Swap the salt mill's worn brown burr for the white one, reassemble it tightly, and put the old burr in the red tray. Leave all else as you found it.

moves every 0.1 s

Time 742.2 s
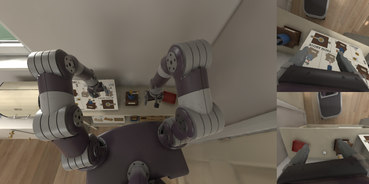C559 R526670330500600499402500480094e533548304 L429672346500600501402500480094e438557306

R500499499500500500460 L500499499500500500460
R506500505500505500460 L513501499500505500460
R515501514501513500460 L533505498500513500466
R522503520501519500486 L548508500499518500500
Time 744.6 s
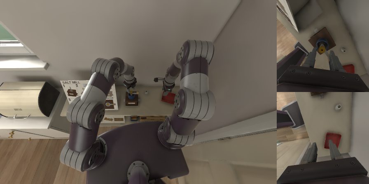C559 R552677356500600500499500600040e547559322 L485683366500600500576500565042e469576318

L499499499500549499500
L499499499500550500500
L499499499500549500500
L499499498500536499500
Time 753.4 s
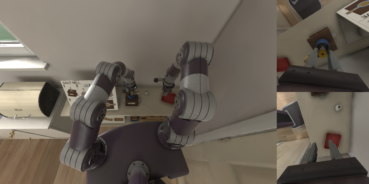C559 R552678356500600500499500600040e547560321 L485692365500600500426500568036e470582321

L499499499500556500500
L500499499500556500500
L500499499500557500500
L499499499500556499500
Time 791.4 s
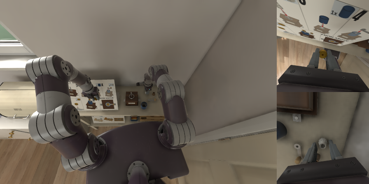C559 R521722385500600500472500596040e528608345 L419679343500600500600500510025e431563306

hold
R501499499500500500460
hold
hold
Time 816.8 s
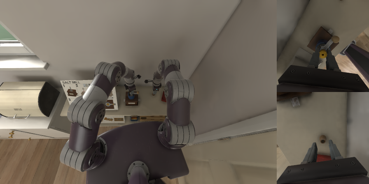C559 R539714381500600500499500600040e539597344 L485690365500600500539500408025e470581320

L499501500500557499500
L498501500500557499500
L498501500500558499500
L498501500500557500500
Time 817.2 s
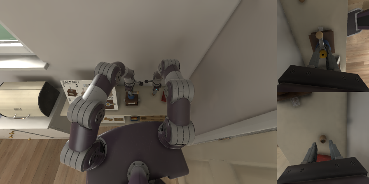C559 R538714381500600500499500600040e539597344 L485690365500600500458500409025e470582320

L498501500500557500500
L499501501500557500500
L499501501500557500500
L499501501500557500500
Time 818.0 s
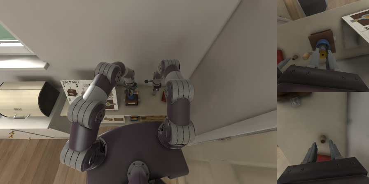C559 R539714381500600500499500600040e539597344 L485690365500600499413500550025e470582320

L500501501501558499500
L500501501501557499500
L500501501501557499500
L500501501500557499500
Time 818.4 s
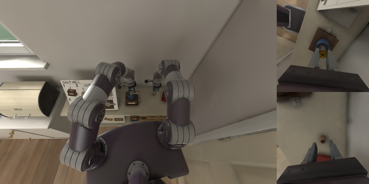C559 R539714381500600500499500600040e539597344 L485691365500600500479500598025e470582320

L500501500500557499500
L500501500501557499500
L500501500501558499500
L500501500500558499500
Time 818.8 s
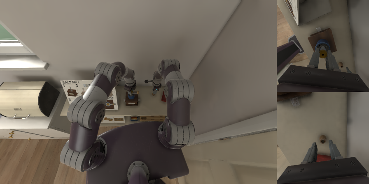C559 R539714381500600500499500600040e539597344 L485691365500600500558500581025e470582320

L500501500500557499500
L500501500500557499500
L500501499501557499500
L500501499501554499500
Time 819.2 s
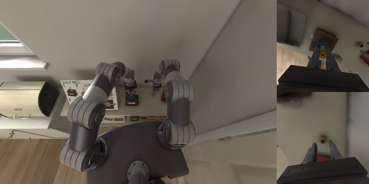C559 R539714381500600500499500600040e539597344 L485691365500600500599500512025e470582320

L500501499500534499500
L500501499500513499500
hold
hold
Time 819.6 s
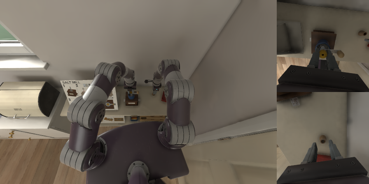C559 R539714381500600500499500600040e539597344 L485691365500600500600500492025e470582320

L500501499500500500511
hold
hold
L499499499
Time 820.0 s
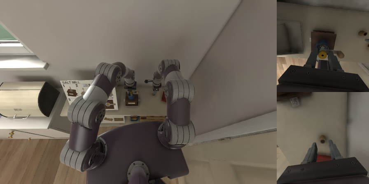C559 R539714380500600500499500600040e539597343 L485691365500600500600500492036e470582319

L499499499500497499500
R499499499 L499499499500477500500
L499498499501456500500
L499498499501445500500
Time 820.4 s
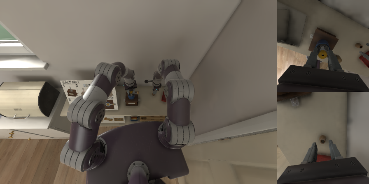C559 R539714381500600500499500600040e539597343 L485691365500600500594500534036e470582319

L499499499500444500500
L499499498499444501500
L499499499500443501500
L500499499500443500500
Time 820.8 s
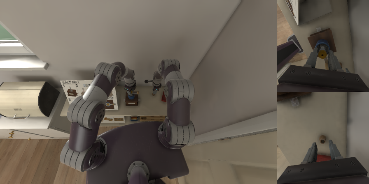C559 R539714381500600500499500600040e539597343 L485691365500600500538500593036e470582319

L500498499500443500500
L499498499500444501500
L499499499500444501500
L499499499500443500500
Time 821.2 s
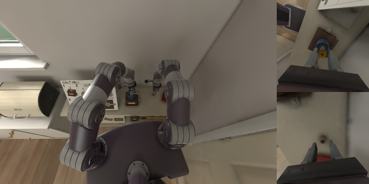C559 R539714381500600500499500600040e539597343 L485691365500600500457500590036e470582319

L499499499500443500500
L499499499500443500500
L500499498500443500500
L500499498500444501500
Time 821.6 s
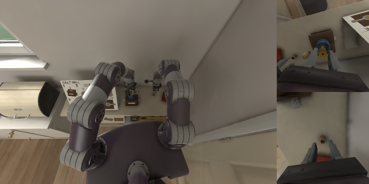C559 R539714381500600500499500600040e539597343 L485690365500600500404500528036e470582319

L499499499500444501500
L499499499501443500500
L499499499501443500500
L499499499500444500500
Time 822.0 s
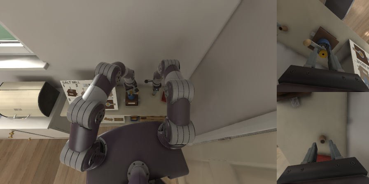C559 R539714381500600500499500600040e539597343 L485690365500600500414500448036e470582319

L499499499500443500500
L499499499500443500500
L500499498500447500500
L500499499500467500500
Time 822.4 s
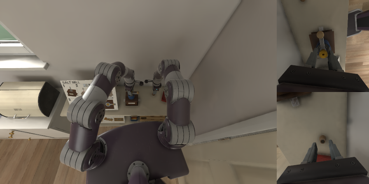C559 R539714381500600500499500600040e539597343 L485690365500600500476500403036e470582319

L499499499500488500500
hold
L499499499501500500464
hold
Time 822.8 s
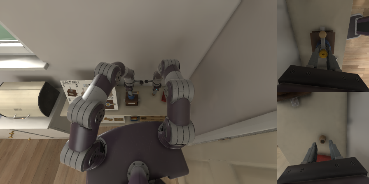C559 R539714381500600500499500600040e539597343 L485691365500600500480500402026e470582319

L500499499
L500499500
L500499500500504500500
L500499500500524500500
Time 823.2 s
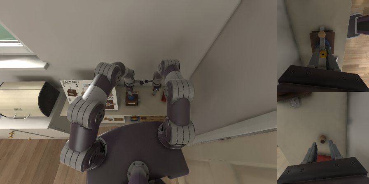C559 R539714381500600500499500600040e539597344 L485691365500600500474500403026e470582319

L500499500500545499500
L500499500500555499500
L500499500500556499500
L500499500501557500500
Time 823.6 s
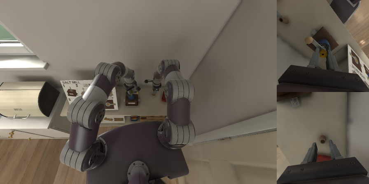C559 R539714381500600500499500600040e539597344 L485691365500600499414500450026e470582319

L500499500501558499500
L500499499500558499500
L500499499500557499500
L499499499500556500500
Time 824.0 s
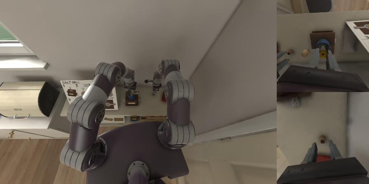C559 R539714381500600500499500600040e539597343 L485691365500600500405500531025e470582319

L499499499500556499500
L499499499500557499500
L499499499500557500500
L499499500500557500500
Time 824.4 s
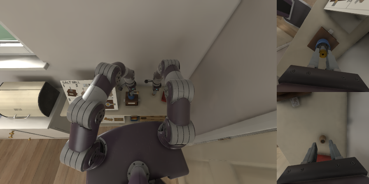C559 R538714381500600500499500600040e539597344 L485691365500600500459500591025e470582319

L499499500500557499500
L499499500500557499500
L499499500500556500500
L499499500500557500500
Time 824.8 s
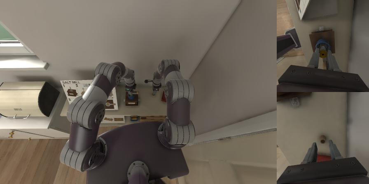C559 R538714381500600500499500600040e539597344 L485691365500600500540500592025e470582319

L499499500500557500500
L499499501500557500500
L499499501501557499500
L499499501501556499500
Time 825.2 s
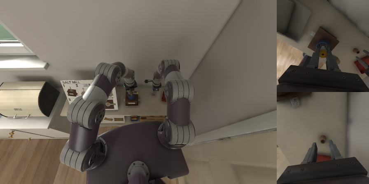C559 R538714381500600500499500600040e539597344 L485691365500600499595500531025e470582320

L499499501501553499500
L499499501501534499500
hold
hold
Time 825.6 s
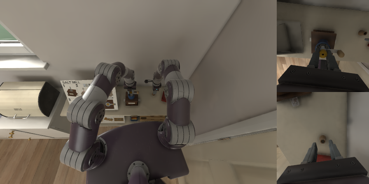C559 R538714381500600500499500600040e539597344 L485691365500600500600500491025e470582319

L500499501500500500500
hold
hold
L500499501501499500511
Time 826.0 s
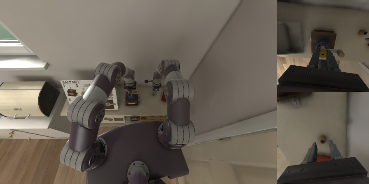C559 R539714381500600500499500600040e539597344 L485691365500600499600500491025e470582320

hold
hold
hold
L499499498500496500500
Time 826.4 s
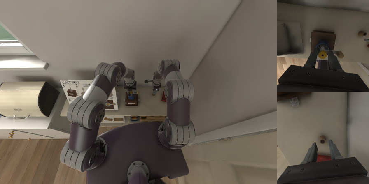C559 R539714380500600500499500600040e539597343 L485691365500600500600500492036e470582319

L499499498500477500500
L499499498501456500500
L499499499501445500500
L499499499500444500500
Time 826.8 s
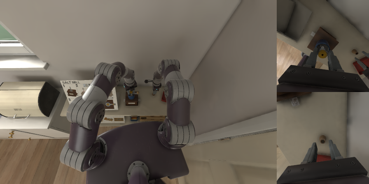C559 R539714381500600500499500600040e539597343 L485691365500600500585500553036e470582319

L499500499500443500500
L499500499500443500500
L499499498500444501500
L499499498500443501500
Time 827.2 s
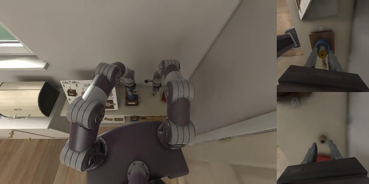C559 R539714381500600500499500600040e539597343 L485691365500600500518500598036e470582319

L500499499500443500500
L500499499500443500500
L499499499500443500500
L499499499500444500500
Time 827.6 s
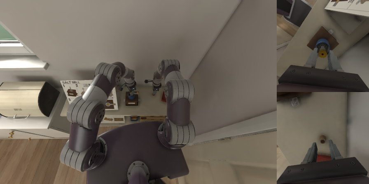C559 R539714381500600500499500600040e539597343 L485691365500600500439500579036e470582319

L499499499500444500500
L499499499500444500500
L499499498500443500500
L499499498500443500500
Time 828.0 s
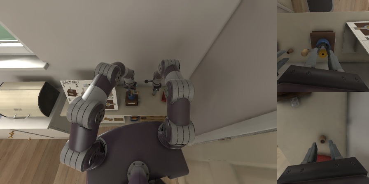C559 R539714381500600500499500600040e539597343 L485691365500600500400500509036e470582319

L499499499500443501500
L500499499500443501500
L500499499500443500500
L499499499500444500500
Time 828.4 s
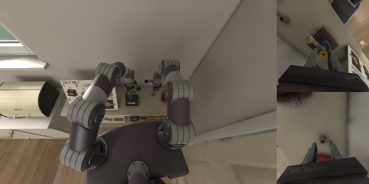C559 R538714381500600500499500600040e539597343 L485691365500600500427500431036e470582319

L499499499500444500500
L499499498501447500500
L499499498501466500500
L499499499500487500500
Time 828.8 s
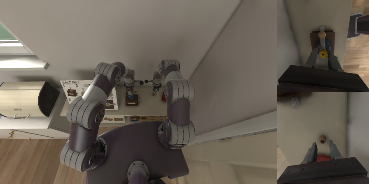C559 R539714381500600500499500600040e539597343 L485691365500600500480500402036e470582319

hold
L500500499500501500464
hold
L500499500
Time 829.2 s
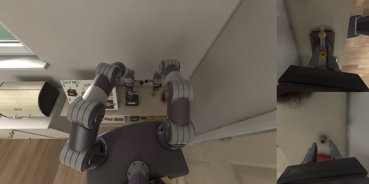C559 R539714381500600500499500600040e539597344 L485691365500600499480499402026e470582319

hold
L500499500501504500500
L500499500501523500500
L500499500501544499500
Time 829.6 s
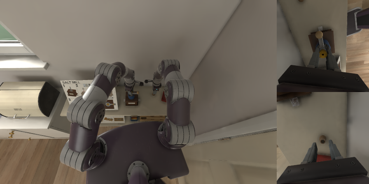C559 R539714381500600500499500600040e539597344 L485691365499600500459499409026e470582319

L500499500500555499500
L500499500500557499500
L500499500500556499500
L500499500500557499500
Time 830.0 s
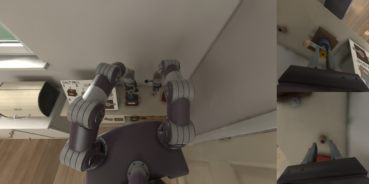C559 R539714381500600500499500600040e539597344 L485691365500600499405499469026e470582319

L500499500500557499500
L500499500501557499500
L499499500501557499500
L499499500500557499500
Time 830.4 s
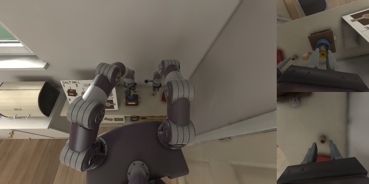C559 R538714381500600500499500600040e539597344 L485691365500600500414500550026e470582319

L499499500500557499500
L499499500500556499500
L499499500500557499500
L499499500500557499500
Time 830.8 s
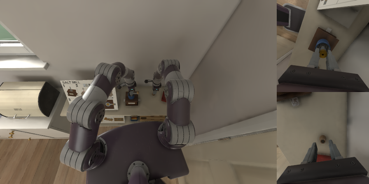C559 R538714381500600500499500600040e539597344 L485691365500600500479500598026e470582319

L499499500500557500500
L499499500500557500500
L499499500500557500500
L499499500500557499500
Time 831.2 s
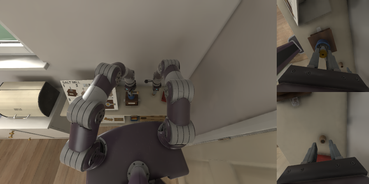C559 R538714381500600500499500600040e539597344 L485691365500600500558500581026e470582319

L499499500500557499500
L499499501500557499500
L499499501501557499500
L499499501501553499500
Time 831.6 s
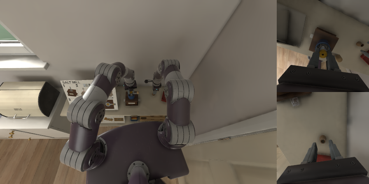C559 R538714381500600500499500600040e539597344 L485691365500600499598500521026e470583320

L499499501501533499500
L499499501501513499500
hold
hold
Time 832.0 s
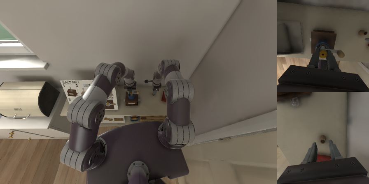C559 R538714381500600500499500600040e539597344 L485691365500600499600500491026e470582320

L500499501501500500510
hold
hold
L499499498
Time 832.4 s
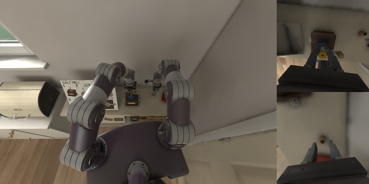C559 R539714380500600500499500600040e539597343 L485691365500600500600500491036e470582319

L499499498500496500500
L499499498500476500500
L499499499500455500500
L499499499500445500500
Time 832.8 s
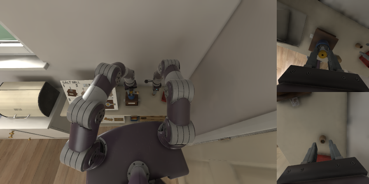C559 R539714381500600500499500600040e539597343 L485691365500600500594500534036e470582319

L499499499500444500500
L499499498500443500500
L499499498500443501500
L499499499500444501500
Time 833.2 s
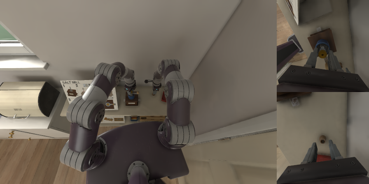C559 R539714381500600500499500600040e539597343 L485691365500600500538500593036e470582319

L500499499500443500500
L500499499500444500500
L499499499500443501500
L499499499500443501500
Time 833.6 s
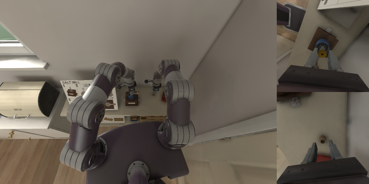C559 R539714381500600500499500600040e539597343 L485691365500600500457500590036e470582319

L499500498500443500500
L499499498500444500500
L499499499500443500500
L500499499500443501500
